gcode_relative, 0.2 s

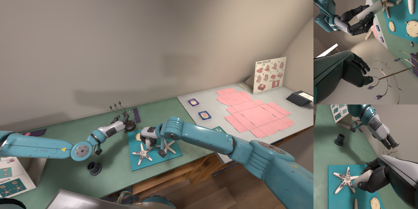R 371 103 126, -4 6 -100, 36 93 4, 21, tips 16 27 125, 21 63 125, 4 62 124. L 451 266 210, 95 23 -22, -28 94 -21, 17, tips 15 -31 124, 21 -63 125, 4 -63 125. Base. Head 10 44. Camera 129 14 648, 71 13 -70, 18 -98 0

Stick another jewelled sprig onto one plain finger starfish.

T1 G91 G1 X5.1 Y27.3 Z-3.3 A-0.1 B0.1 C-5.2 S5.9
T1 M100 (index) 0.2 1.2 0.2
T2 G91 G1 X5.9 Y13.2 Z15.7 A8.6 B-5.6 C-6.4 S16.9
